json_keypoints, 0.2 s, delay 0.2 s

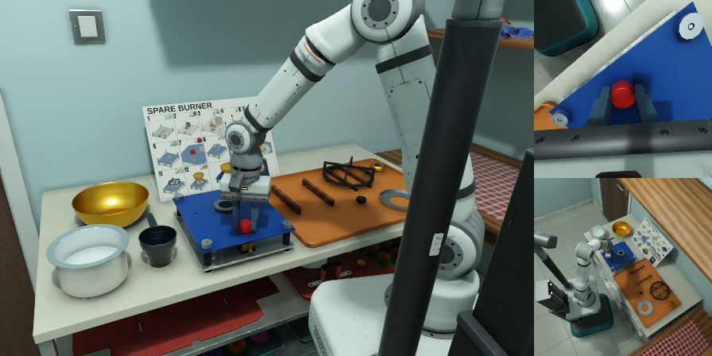R 342 320 89, 0 0 -100, 29 96 0, 30. Base. Camera -451 436 585, 89 -18 -42, -19 -98 3
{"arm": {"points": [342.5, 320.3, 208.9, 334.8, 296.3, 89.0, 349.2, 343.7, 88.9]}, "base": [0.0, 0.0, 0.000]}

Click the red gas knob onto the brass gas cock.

{"arm": {"points": [342.5, 320.5, 199.7, 339.0, 310.4, 79.8, 344.9, 329.7, 79.7]}}
